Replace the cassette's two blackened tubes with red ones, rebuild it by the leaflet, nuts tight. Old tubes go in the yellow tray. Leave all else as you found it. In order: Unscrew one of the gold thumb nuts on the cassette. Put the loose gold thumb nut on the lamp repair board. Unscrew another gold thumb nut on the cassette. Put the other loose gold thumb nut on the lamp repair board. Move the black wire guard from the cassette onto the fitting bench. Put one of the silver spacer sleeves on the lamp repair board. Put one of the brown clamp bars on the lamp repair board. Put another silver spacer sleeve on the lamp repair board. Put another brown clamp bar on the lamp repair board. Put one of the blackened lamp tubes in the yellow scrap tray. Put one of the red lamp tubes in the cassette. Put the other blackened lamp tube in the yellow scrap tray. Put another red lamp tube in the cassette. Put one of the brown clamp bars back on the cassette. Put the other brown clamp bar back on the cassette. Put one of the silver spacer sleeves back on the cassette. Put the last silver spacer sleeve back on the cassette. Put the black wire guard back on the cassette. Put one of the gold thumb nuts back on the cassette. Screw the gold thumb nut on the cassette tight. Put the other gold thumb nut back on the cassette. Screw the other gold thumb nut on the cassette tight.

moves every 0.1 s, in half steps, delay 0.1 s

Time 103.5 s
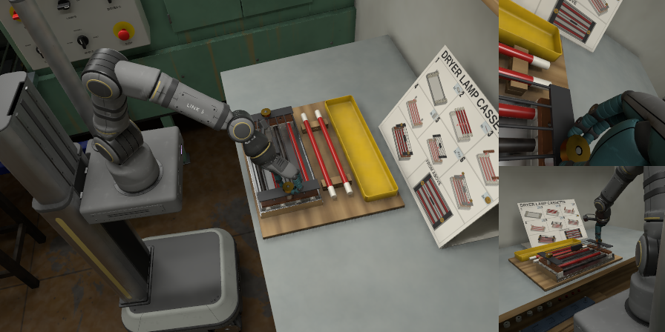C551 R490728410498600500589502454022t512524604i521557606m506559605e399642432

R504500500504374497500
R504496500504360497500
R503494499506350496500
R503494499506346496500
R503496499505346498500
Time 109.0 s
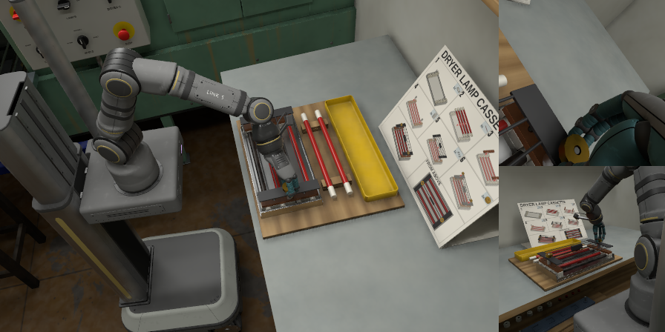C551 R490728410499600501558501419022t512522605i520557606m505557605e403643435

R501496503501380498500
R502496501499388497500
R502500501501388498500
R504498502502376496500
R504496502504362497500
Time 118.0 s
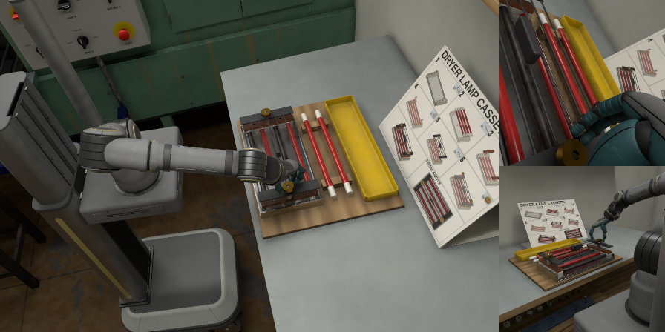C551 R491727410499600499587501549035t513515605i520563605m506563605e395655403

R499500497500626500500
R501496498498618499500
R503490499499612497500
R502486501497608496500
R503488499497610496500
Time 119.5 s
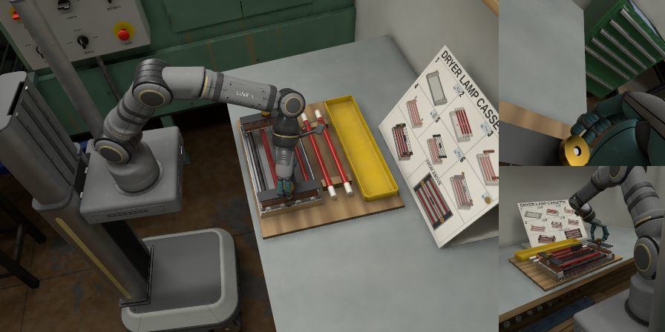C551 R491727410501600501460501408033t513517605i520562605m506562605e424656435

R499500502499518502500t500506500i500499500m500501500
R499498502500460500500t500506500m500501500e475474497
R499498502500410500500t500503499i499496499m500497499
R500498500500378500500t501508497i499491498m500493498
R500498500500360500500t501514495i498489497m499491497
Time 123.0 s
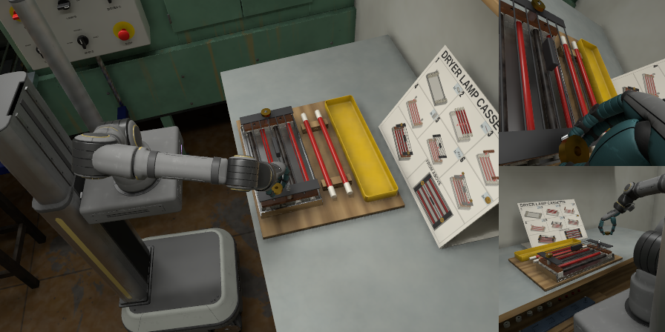C551 R482719400500600500567500574022t512522604i520556605m505557605e391662394

R472632471502592501500
R484626483499588502500
R492598494498564499500
R496570498498538499500
R498540499
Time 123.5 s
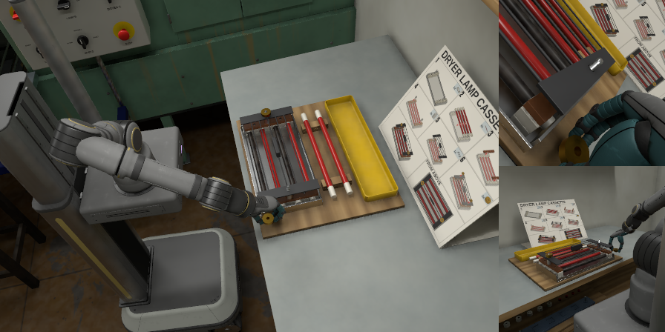C551 R476741394499600501597500524022t512522604i520556605m505557605e384656399

hold
R500508500
hold
hold
hold
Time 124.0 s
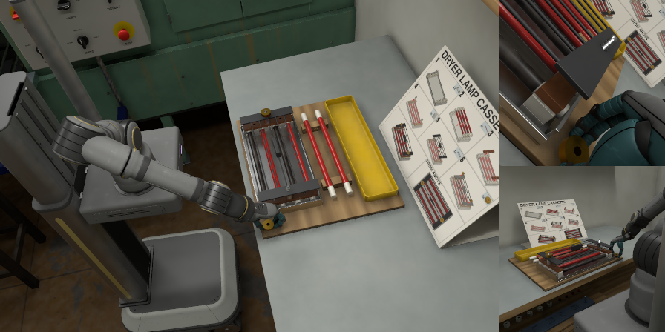C551 R475746394500600500599500517022t512522604i520556605m505557605e386656399

R502498501t502513497i500494499m500496499
R502496501t501505499i500498500m500499500
Rt500499500i499500500m500501500
R502490501500502500500t500498500i499501500
R502470501500514500500t500498500i500502500m500501500
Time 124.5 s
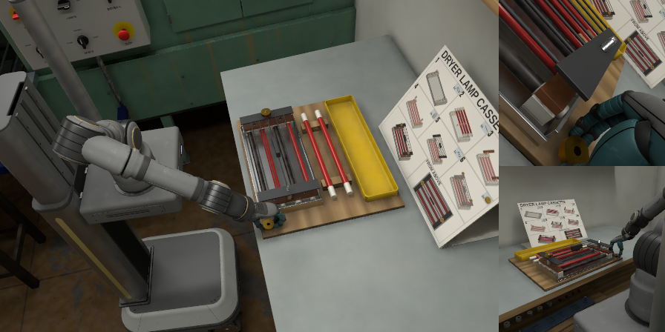C551 R475746394500600500599500517026t512520604i519558605m505558605e386656399

R502442505500532500500t500498500i500502500m500502500
R502404519500552500500t500495500i500505500m500505500
R503380537500566500500
R503384559499568502500t501496500
R502410576499564502500e529446737
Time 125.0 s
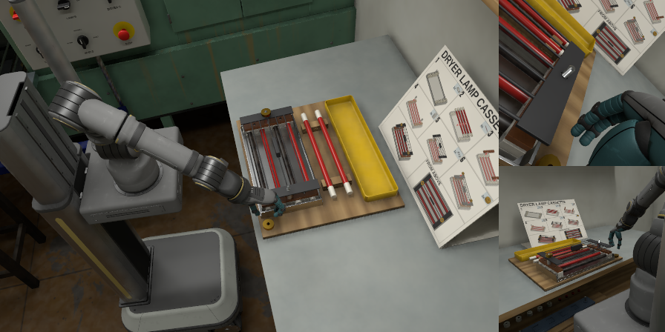C551 R476731397501600500599499490035t512516604i519563605m505563605e385646414

R503432588501560503500m500501500e531480743
R504442608500564500500
R507446631500570500500
R507460654498578499500
R506476664500582500500
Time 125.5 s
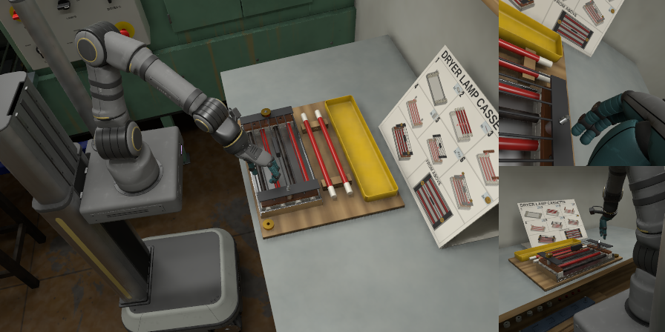C551 R476717416500600500586500448037t513514604i519564605m505564605e390642461

R507492667500584500500
R506500669500584500500
R507504667499584502500e511642603
R505506668499586502500e525620569
R506508666499586502500e536580537
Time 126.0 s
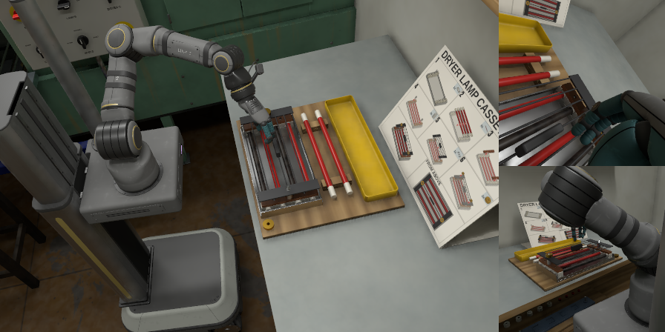C551 R477715449501600500545500411037t513514604i519564605m505564605e389669497

R504512659499586502500e552546511
R505516635499584502500e563520492
R503520605499582502500e574504480
R502526565502562501500e560500482
R503528532502538501500e538494485
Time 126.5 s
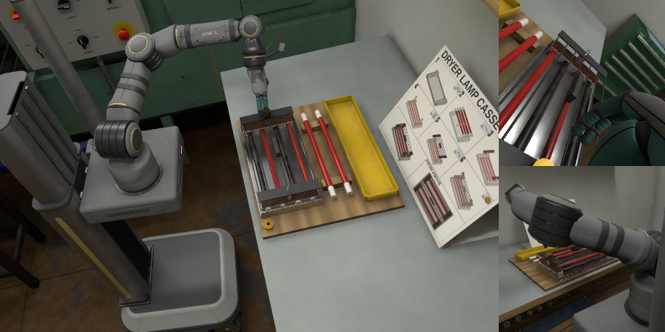C551 R478719477500600499490499400037t513514604i519564605m505564605e398680501

R501524512e518492491
hold
hold
hold
hold
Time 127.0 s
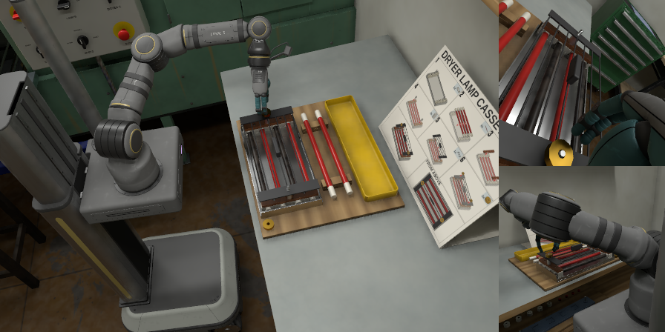C551 R478723480500600500479500402037t513514604i519564605m505564605e403680499

hold
hold
R502498496
R503498495
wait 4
R501506498500502500500
R501516498
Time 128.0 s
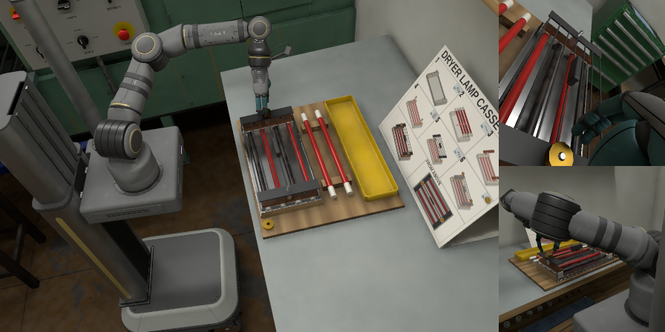C551 R478723480500600500479500402037t513514604i519564605m505564605e403679499

R501524498
R501528498t500503500i501497500m500497500
R501524498t500505500i501495500m500495500
R501516498t500505500i500495500m500495500
R501508498500498500500t500505500i500494500m500495500
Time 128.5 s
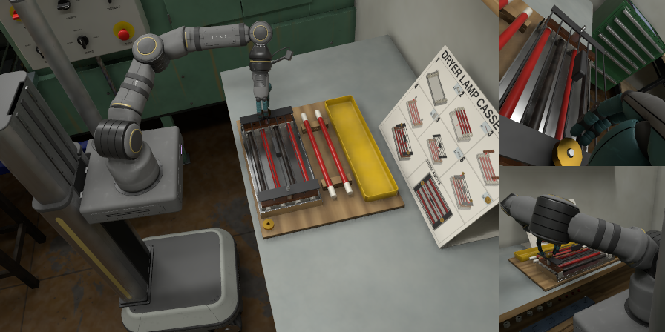C551 R478727480500600500478500402032t513516605i520561605m505562605e403681500

R501502498500496500500t500504500i500499500m500499500
R501502498500494500500t500504500
R501500498500492500500t500504500m500501500
R501500498t500503499i499496499m500497499
R501500498500492500500t501511497i499492498m500493498
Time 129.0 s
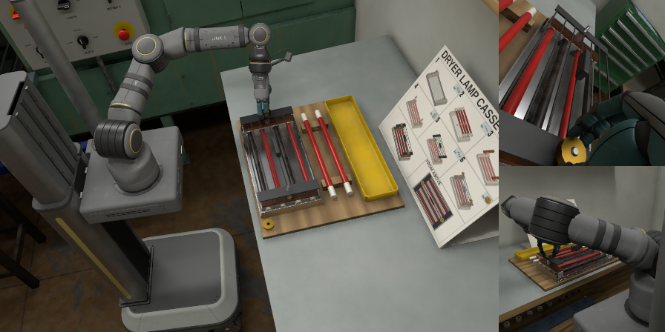C551 R478728480500600500481500402025t513522605i520559606m505560606e402681500

R501500498500488500500t501518494i498488497m499489496
R501500498500480500500t502520493i498488497m499489496
R498500499500468500500t501520493
R498500499500452500500i499489497
R498500499502420501500
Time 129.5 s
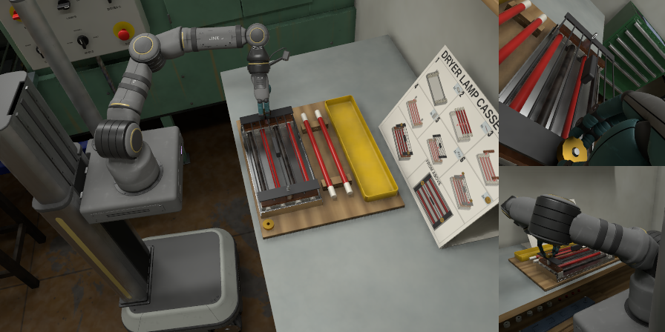C551 R479728480500600500491500400021t514523604i520557605m505557605e400680501

R499498497502386501500
R499498497500362500500
R499498497500350500500
R499496497499346497500
R499496497499346497500
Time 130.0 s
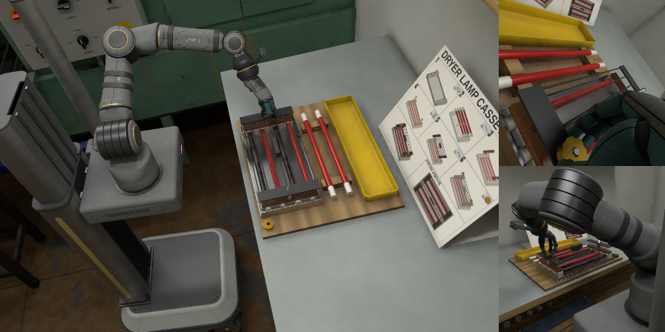C551 R478728480499600501558501419021t514524604i520556605m504557605e384669498

R499496497499348497500
R500498496500352500500
R499500497500368500500t499519493
R501498498503388499500
R501496498501404498500
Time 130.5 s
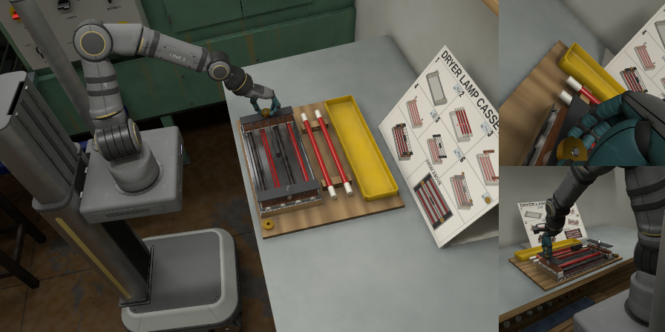C551 R478728480498600499600502505021t514524604i520556605m504557605e385643465

R502494496503410499500
R502496496503404499500
R503498499504394500500e547516540
R503498499505378498500t498519494m501490497
R504498500505364498500e591548587
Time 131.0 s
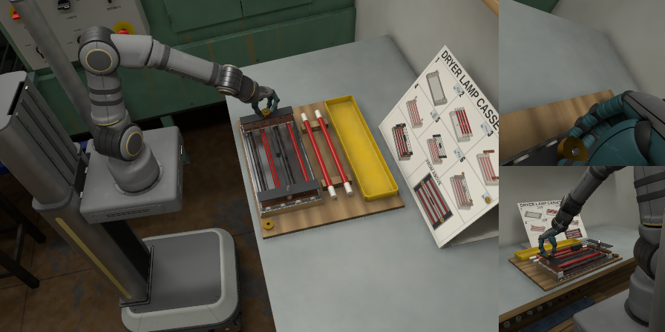C551 R478728479498600498576502565020t514524604i521556605m504558605e393641453

R504498500505352498500e609568593
R504498500503348499500e616590597
R504498500502346501500e614600576
R503500499501344503500
R503500499501358503500
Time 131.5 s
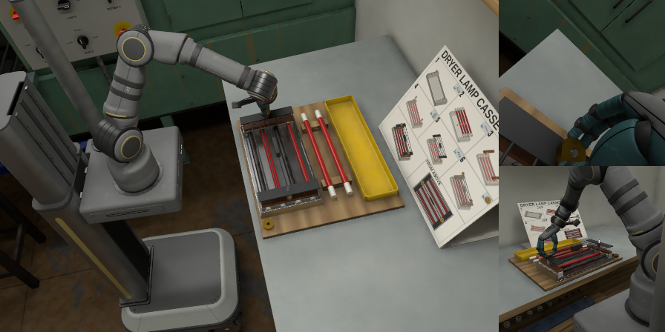C551 R478727479501600499491501600021t513522604i521555605m506557605e411653469

R502500501502382505500i498491498m499492497
R502500501502416505500t499510498i499496499m500496499
R502500501501448503500t500499500i500499500m501500500
Rt500499500i500501500m501501500
Rt499498500i500501500m500502500
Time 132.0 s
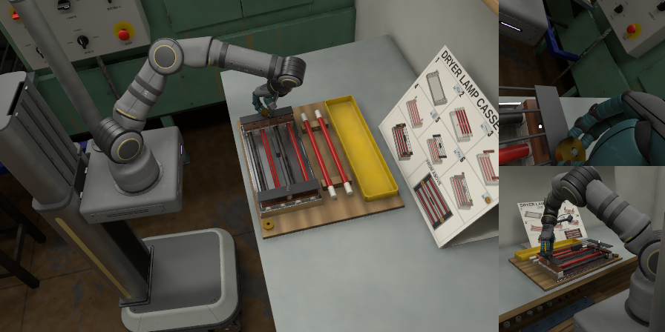C551 R478727479501600500426500567023t514522605i521556605m506558605e424665472

Rt499498500i500502500m500502500
Rt499497500i500503500m500503500
Rt499495500i499506500m500504500
Rt499496500i499504500
hold
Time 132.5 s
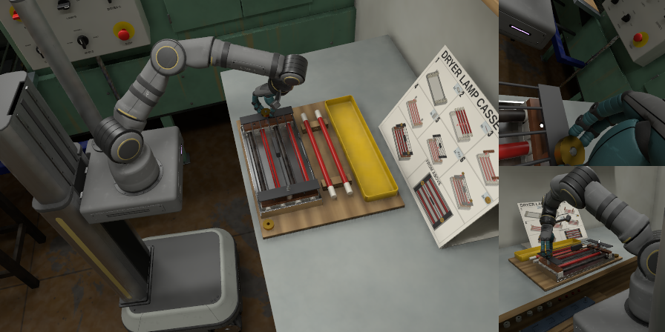C551 R478728480500600500423500564033t513517605i521562606m506562605e424665473

R499500497499506502500
R498500499499526502500
R498500499500552500500
R498500499500586500500m499500500
R499500497500612500500
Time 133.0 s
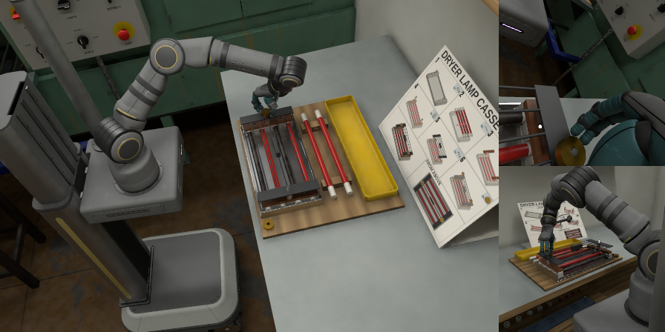C551 R478728480500600499430500571035t513515605i520563606m506563605e423664473

R501498498500628500500
R501498498502636501500
R501496498503638499500e400434491
R499496497503638499500
R497496496500638500500
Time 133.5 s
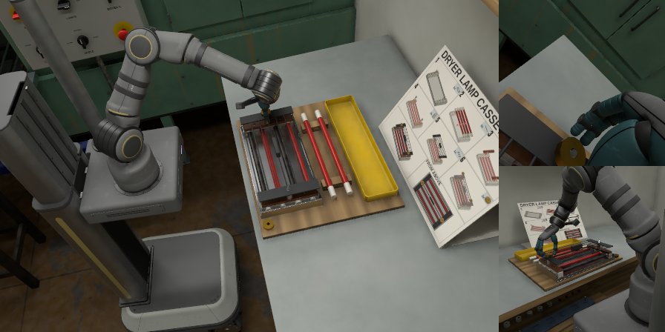C551 R478728480500600499504501600036t513515605i520563606m505563605e410654473

R497498496500640500500
R499498497499640502500e389492534
R501496498500640500500
R503494499499638497500e400574623
R502492501499638497500
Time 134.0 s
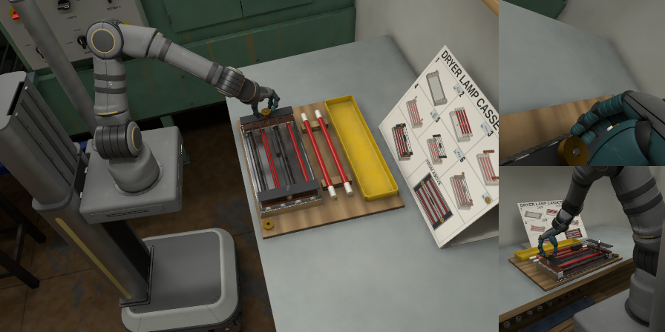C551 R478728479498600500588502547036t513515605i520563606m505563605e385650480

R504494502497638496500
R503496504497638496500
R504502502497640496500e489662599
R503506499498640499500e519612558
R502506496498642499500e550558526
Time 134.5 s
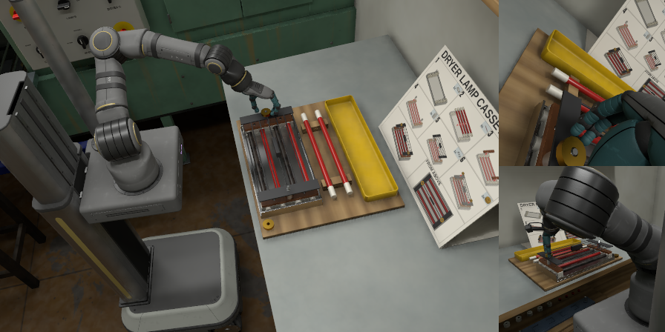C551 R478727480499600500591501459036t513515605i520563606m505563605e377679503

R503504495498642499500e573514504
R502500496496642498500e591502494
R504498497497638496500t500504500i500496500m500496500e605502488
R502498496496620498500t500506500i500494500m500495500
R502498496498592499500i500494500m500495500e582502481
